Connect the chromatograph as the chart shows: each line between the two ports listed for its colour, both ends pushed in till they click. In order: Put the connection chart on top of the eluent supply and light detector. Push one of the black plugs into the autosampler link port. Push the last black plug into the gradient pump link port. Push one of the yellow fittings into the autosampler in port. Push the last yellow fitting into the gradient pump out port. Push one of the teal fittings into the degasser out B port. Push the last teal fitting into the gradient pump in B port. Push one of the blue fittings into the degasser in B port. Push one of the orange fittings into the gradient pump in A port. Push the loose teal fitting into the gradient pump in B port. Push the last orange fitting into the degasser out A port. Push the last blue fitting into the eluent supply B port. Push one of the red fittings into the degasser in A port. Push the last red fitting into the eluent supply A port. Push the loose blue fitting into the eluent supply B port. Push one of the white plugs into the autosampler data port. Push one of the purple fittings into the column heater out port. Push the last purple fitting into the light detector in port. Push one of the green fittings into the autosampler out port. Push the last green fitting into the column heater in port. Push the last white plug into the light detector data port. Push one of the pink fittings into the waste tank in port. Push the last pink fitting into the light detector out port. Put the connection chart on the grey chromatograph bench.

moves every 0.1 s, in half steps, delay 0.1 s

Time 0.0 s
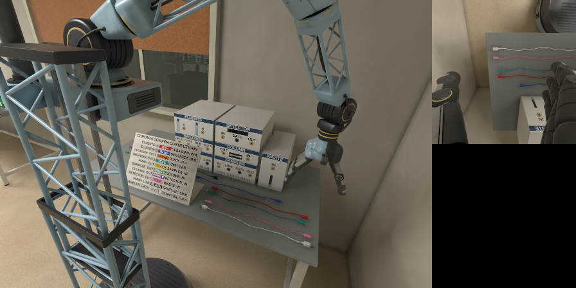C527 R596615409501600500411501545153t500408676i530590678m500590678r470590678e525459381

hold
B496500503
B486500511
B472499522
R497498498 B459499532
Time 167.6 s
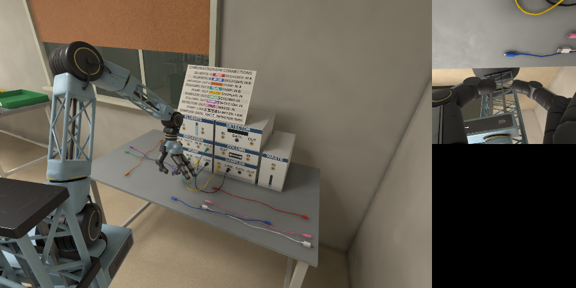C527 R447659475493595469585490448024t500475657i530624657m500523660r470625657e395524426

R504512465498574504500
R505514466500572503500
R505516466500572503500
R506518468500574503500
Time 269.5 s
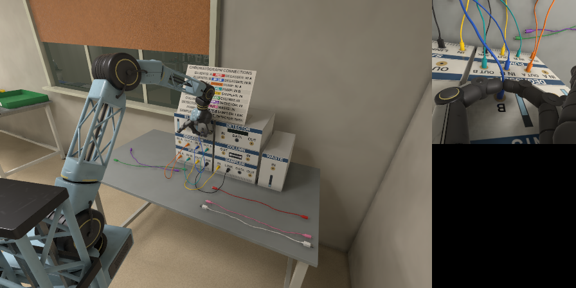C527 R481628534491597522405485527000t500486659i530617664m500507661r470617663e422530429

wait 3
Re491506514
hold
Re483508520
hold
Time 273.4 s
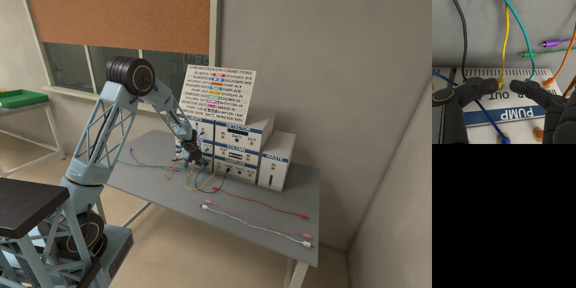C527 R473674532503583555405486527018t500479658i530624657m500519660r470625657e434531425

hold
Rt500500501
R501502504500500500500
R507514517
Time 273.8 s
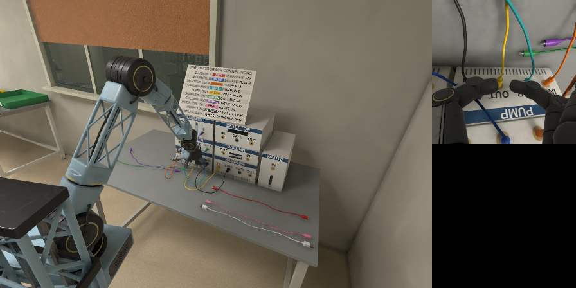C527 R473674532503583556405486526018t500479658i530624657m500519660r470625657e435531425

R514524528500500500500
R514530525
R509524516r500499501e516518518
R504514507e505510512
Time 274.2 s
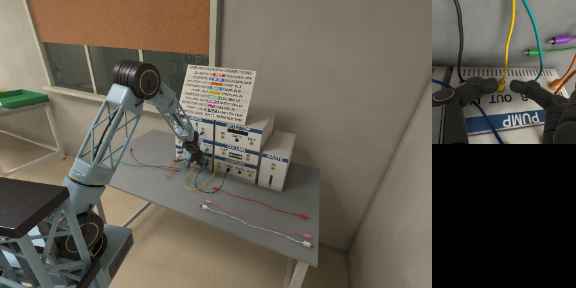C527 R475679537503583556404486526018t500479658i530624657m500519660r470626656e439536430

Re498504507
R503504500500500500500t500499500e497502505
R503504500r500498502
Rt500498500
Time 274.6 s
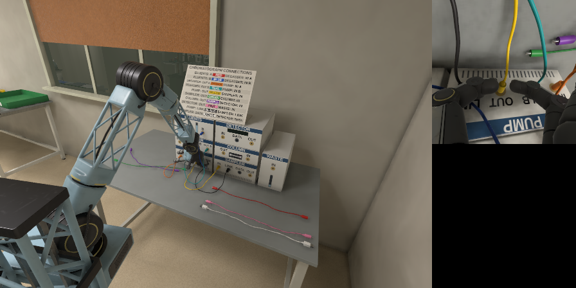C527 R475679538503582557404486525017t500479658i530624657m500519660r470626656e439536430

hold
Rt500503500m500497500r500499501
Rt500505500m500495500
hold
Rt500504500m500495500
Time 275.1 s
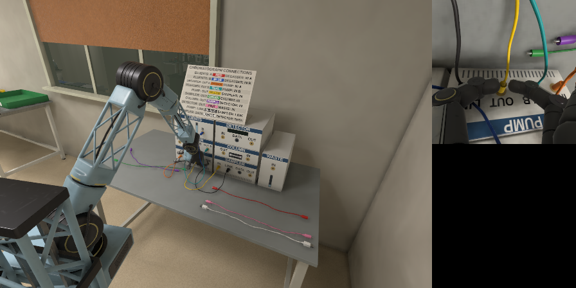C527 R475679538503582557404486525009t500483658i530624657m500515660r470626656e440536430

Rt500503500m500495500
Rt500498500m500495500
Rt500501499m500496498
Rt500509495i500495504m500486492r500494505
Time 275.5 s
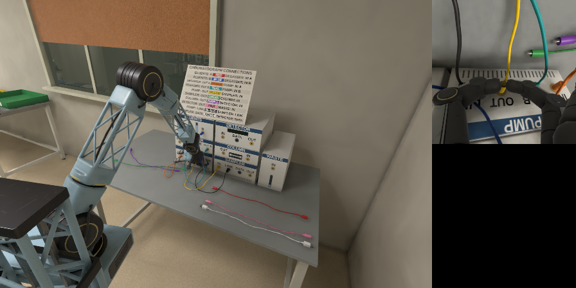C527 R475679538503582557404486525006t500483658i530624657m500512660r470626656e440536430

Rt500515491i500493506m500478485r500493506
Rt500517490i500492506m500475483r500493506
Ri500492506r500492506
R501502504t500517489i500492506r500492506
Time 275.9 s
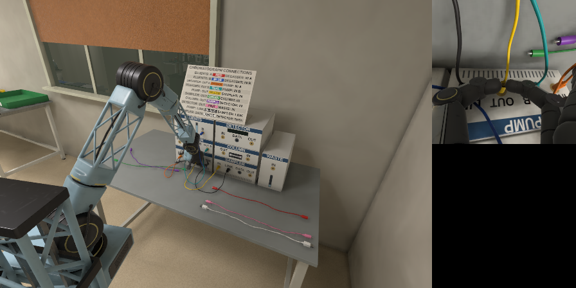C527 R475679538503582557404486525005t500484658i530616664m500512661r470619662e439536430

R502502509t500517489i500492505m500474482r500492506e501504507
R504502510i500492505r500492505
R506502513i500492505r500492505
R506502516i500492505r500492505
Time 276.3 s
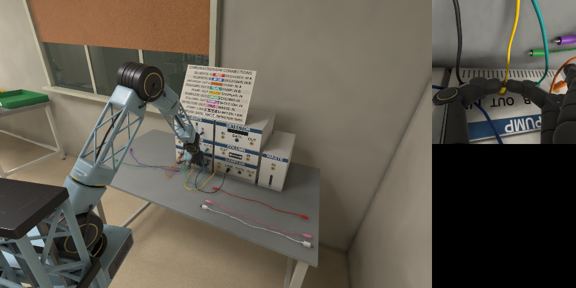C527 R475679538503583556404486525005t500484658i530606671m500513660r470609668e440536430

Ri500492505r500492505e499506508
R508502515i500493503r500492505
Ri500496502r500492505
R503502513i500497501r500492504
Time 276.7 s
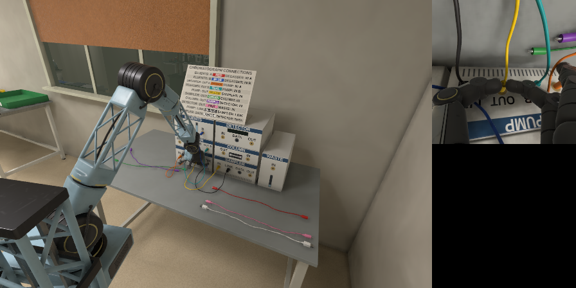C527 R476679539503582557404486526005t500485658i530597675m500513660r470602673e441537430

Ri500497501
R503504513
Rr500497502
hold
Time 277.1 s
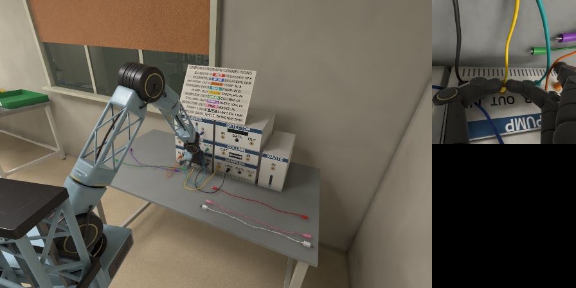C527 R476679539503582557404486526005t500484658i530594676m500513660r470597676e441537430

hold
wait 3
Re480504520
Re473504524
Re471504525
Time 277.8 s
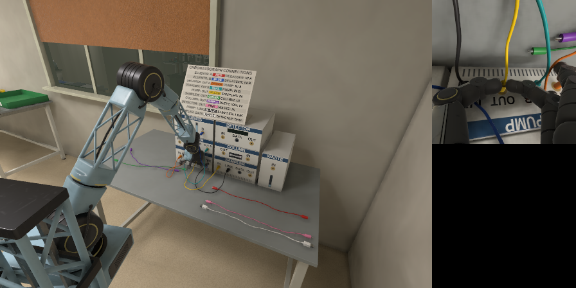C527 R476679539503582557404486526005t500484658i530594676m500513660r470596676e439536431

R504502510t500515491i500503499m500476484r500502499
R502500506t500507495i500514493m500487491r500513492e478500517
R501500504t500497499i500521488m500501498r500517490e478500514
R501500504t500494501m500507500r500521486
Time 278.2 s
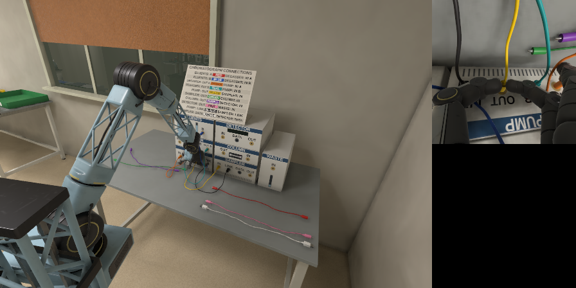C527 R476679539503582556404486526006t500484657i530607670m500513660r470607670e435536433

Rt500493501i500516489m500508501r500519486
Ri500512491m500507501r500517485
R502498499t500494501m500502500r500512489
R500492494t500494501r500507493
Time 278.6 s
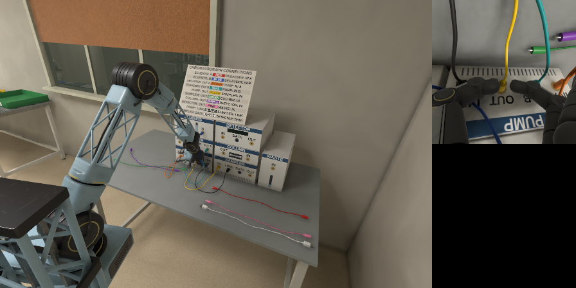C527 R476679539504583556404487526017t500480657i530624658m500520660r470627655e434536433

R497482484r500506494
R492470475t500495501i500502498r500503497
R484468466498500501500t500498501r500501499
R477478456497500503500t500501500r500499500
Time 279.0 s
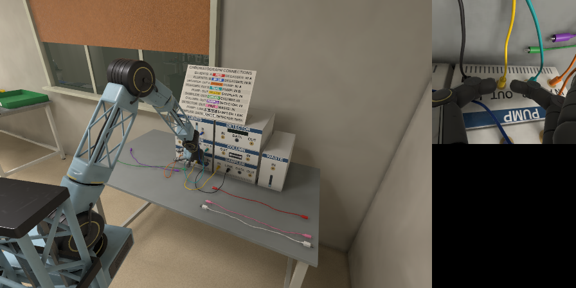C527 R474674534504583556404487526022t500475658i530623659m500520660r470631651e431532428

R471488440493500504500t500502500r500496504
R466488418490498504500t500503500r500495504
R457484402487498503500r500496504
R455482388487500503500t500502500e443458441
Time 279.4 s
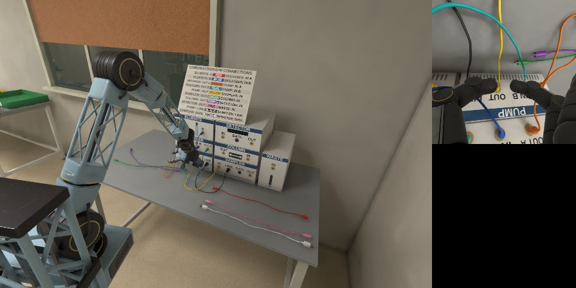C527 R467671518501586551404486526019t500478658i530623659m500520660r470625656e424525419

R468482379487506503500
R494482372491514505500
R536480381491524505500
R568484395491532502500
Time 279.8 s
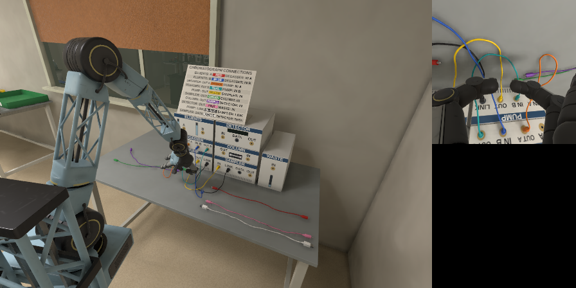C527 R466667493503590544407486535018t500479658i530623659m500520660r470625657e415517405

R588486409493536501500
R601486414496538501500
R605488419496538501500
R605488419494538500500
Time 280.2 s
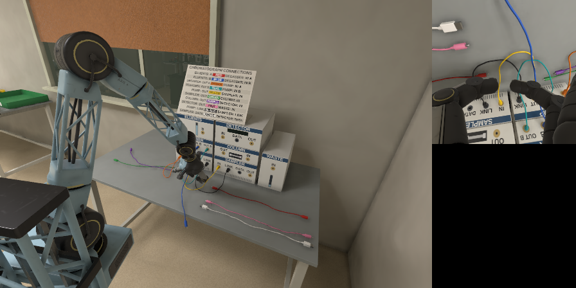C527 R486664474513591539420486559018t500479658i530623659m500520660r470625657e416516399

R606488423494538500500e508504509
R611490427494540500500
R614492432494540500500
R618496437496540498500
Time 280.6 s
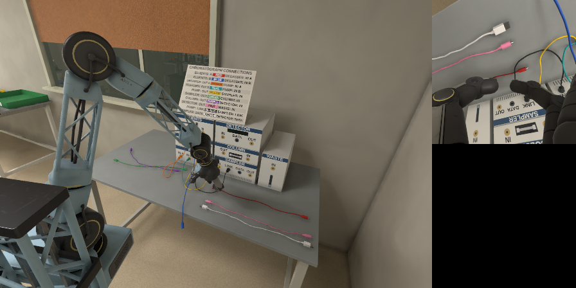C527 R509662458522593531440488579018t500479658i530623659m500520660r470625657e419517401

R621498444497540500500
R624500453497542500500e541532559
R626504462497542500500e546540571
R628508470497540497500e553548576
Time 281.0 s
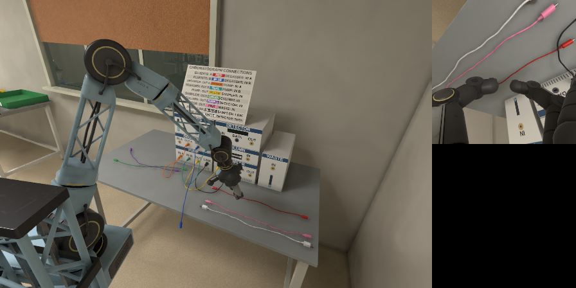C527 R535661448529593522466488593018t500479658i530623659m500520660r470625657e429523413

R632510477497540497500e559556579
R633514488497540497500e564566582
R629516496499538496500e566574581
R623518501499536496500e564580577
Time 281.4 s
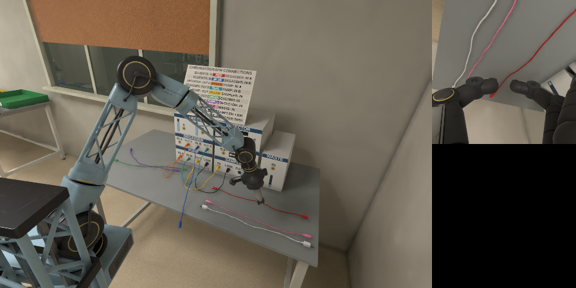C527 R563664444534593512494490599018t500479658i530623659m500520660r470625657e442537429

R620518504499534496500e563586569
R617518506499532496500e565590562
R612518506499532496500e565592552
R597518505499528496500e560584541
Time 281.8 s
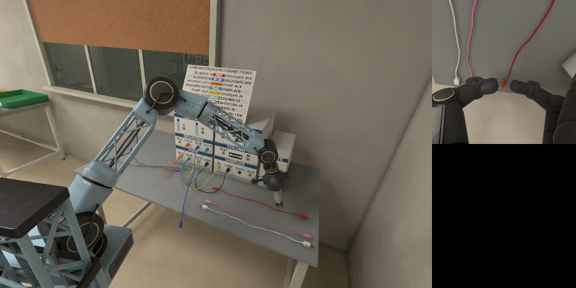C527 R587668444536593502519491598018t500479658i530623659m500520660r470625657e457556443

R582520505499522496500e552578532
R572522506500520497500e544588538
R568530507500520497500e541602544
R563540511500518497500e540610542
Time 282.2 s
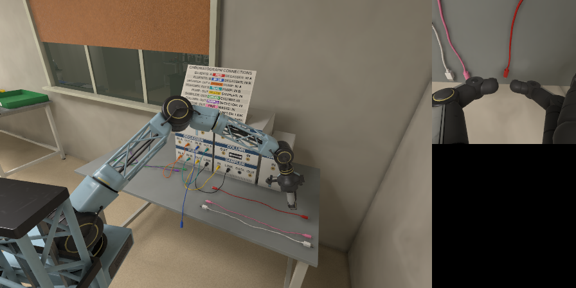C527 R603672445537593495535492593018t500479658i530623659m500520660r470625657e467576451

R552542510500514497500e533598532
R529528506500508497500e520562520
R510510502e505522509
R500498500
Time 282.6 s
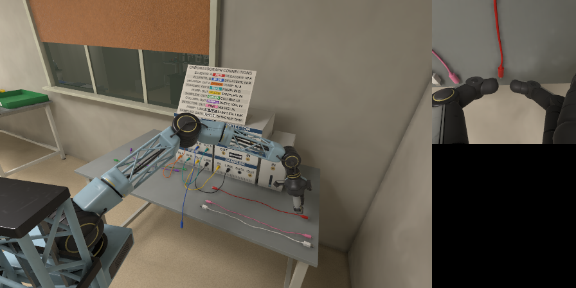C527 R611678446537593492541491591018t500479658i530623659m500520660r470625657e472590455

hold
hold
hold
hold
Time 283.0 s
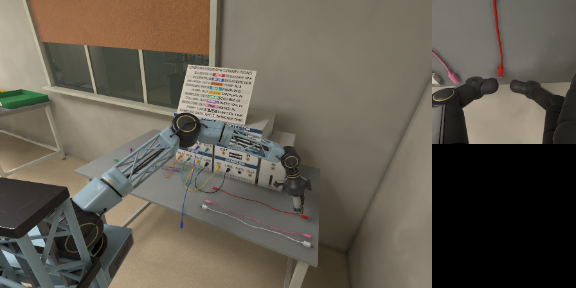C527 R611678447538592492541491591018t500479658i530623659m500520660r470625657e472590455

hold
hold
hold
Re501508504
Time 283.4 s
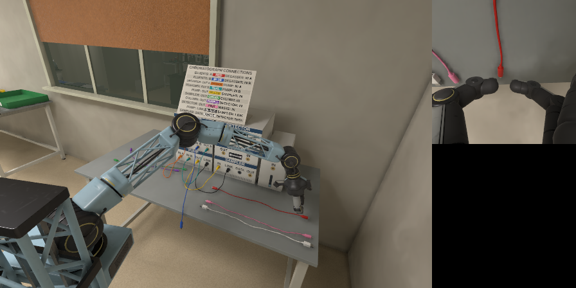C527 R611678447538592492541491591018t500479658i530623659m500520660r470625657e472589455

Re498516510
Re498526515
Re496528517
R506514495
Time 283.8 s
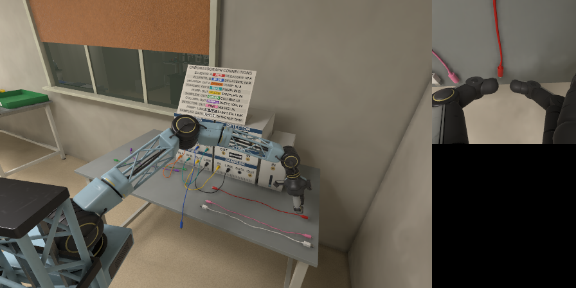C527 R610678447537592492541491591018t500479658i530623659m500520660r470625657e471594458

R513532491500498500500e516528500
R515550490
R510558494e514540504
R505550496e507538508
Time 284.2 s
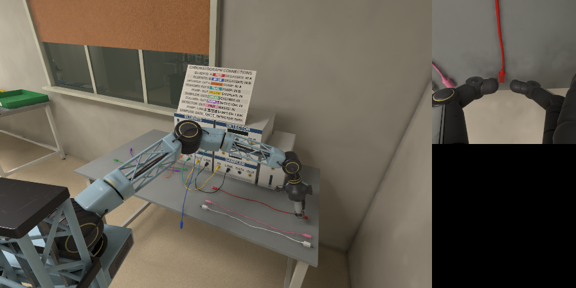C527 R613687445537593492540491591018t500479658i530623659m500520660r470625657e474601458

R500538500e505526506
R498520501
R498510501t500499501
hold
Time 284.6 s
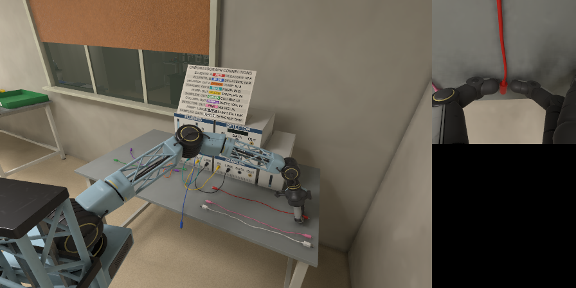C527 R613692444537592492540492591017t500480656i530623659m500520660r470625657e475604459

Rt500498502
Ri500502498
Rt500501502m500496500
Rt500503502m500495500
Rm500495500
Rt500502502m500495500
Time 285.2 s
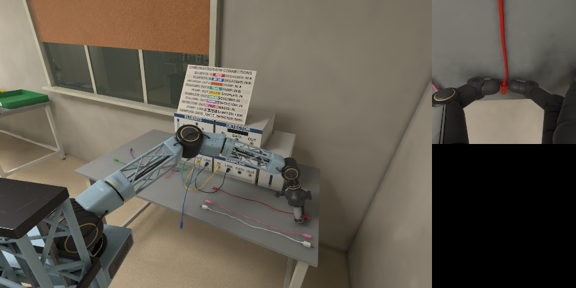C527 R613692444537592492540492591010t500483656i530622659m500516660r470625657e475604459

Rt500502502m500495500
Rt500499502m500495500
Rt500501499i500502498m500494496r500498502
Rt500507496i500498501m500485490r500493506
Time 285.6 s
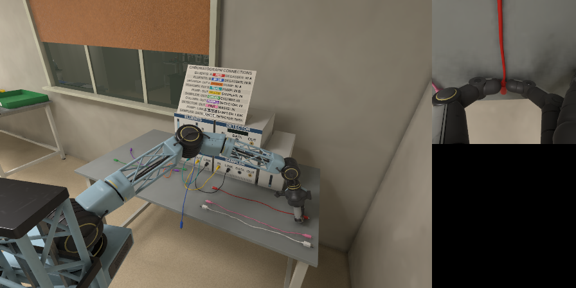C527 R613692445537592492540492591007t500483657i530622660m500513661r470624657e475604459

Rt500513492i500495504m500477484r500493506
Rt500514492i500492506m500477484r500492506
Rt500515492i500492506m500477485r500492506
Ri500492506r500492506
